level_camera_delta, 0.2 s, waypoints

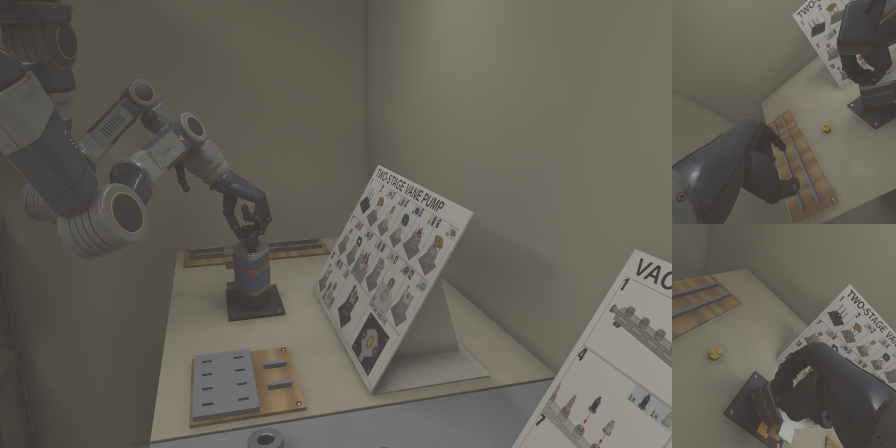R -189 319 1076, -1 100 0, 94 1 33, 12, tips 14 32 123, 24 60 125, 6 58 124, -10 40 62, -21 39 56. L -328 255 1263, 1 100 0, -97 1 -23, 28, tips 15 -17 124, 15 -76 125, 7 -43 74, -10 -40 66, -21 -39 60. Base. Camera 1308, -1 27 96, 100 2 0

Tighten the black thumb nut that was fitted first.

R500496501500517500488t505528488i496483494m499488493r500500498l500500499 L500500500500500500501t500500500i500500500m500499499r500500499l500500500
